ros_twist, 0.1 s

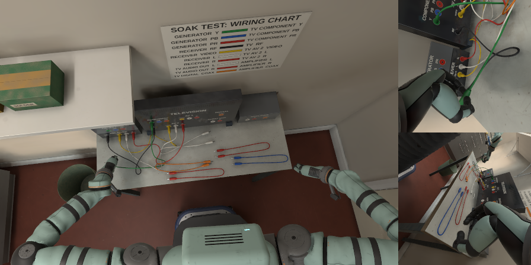R 344 -404 124, 39 -12 -91, 29 96 0, 8, tips 15 24 90, 15 54 92, 5 36 62. L 448 404 76, 18 37 -91, -90 43 0, 1, tips 14 -29 90, 15 -48 91, 6 -38 53. Base. Camera 225 44 1218, 28 -3 -96, -11 -99 0

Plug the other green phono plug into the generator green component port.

right_twist: {linear: {x: 0.000, y: 0.000, z: 0.000}, angular: {x: 0.00, y: 0.00, z: 0.00}}
right_gripper: {position: 0.008}
right_thumb: {thumb_x: 0.000, thumb_y: 0.000, thumb_z: 0.000}
right_index: {index_x: 0.000, index_y: 0.000, index_z: 0.000}
right_middle: {middle_x: 0.000, middle_y: 0.000, middle_z: 0.000}
left_twist: {linear: {x: 0.042, y: 0.022, z: 0.022}, angular: {x: -0.06, y: 0.03, z: -0.51}}
left_gripper: {position: 0.000}
left_thumb: {thumb_x: 0.000, thumb_y: 0.000, thumb_z: -0.010}
left_index: {index_x: -0.001, index_y: 0.000, index_z: -0.010}
left_middle: {middle_x: 0.000, middle_y: 0.000, middle_z: 0.000}
cmd_vel: {linear: {x: 0.000, y: 0.000}, angular: {z: 0.00}}
